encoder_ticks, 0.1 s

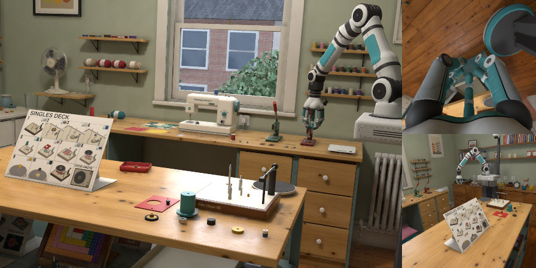R joints 41 24 115 0 41 -141, 417 -313 204, 0 0 -100, -17 99 0, 23, tips 0 -20 147, 18 -6 146, 12 16 147, -11 16 147, -19 -6 146. Torso joints 781. Base. Camera 9 1999 538, 40 -90 -17, -91 -41 5
2519,2321,3355,2050,2516,441,23,0,-20,147,18,-6,146,12,16,147,-11,16,147,-19,-6,146,781,0,0,2048

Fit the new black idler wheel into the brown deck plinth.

2518,2320,3356,2050,2515,442,23,0,-20,147,18,-6,146,11,15,147,-11,15,146,-18,-6,146,781,-1,2,2047
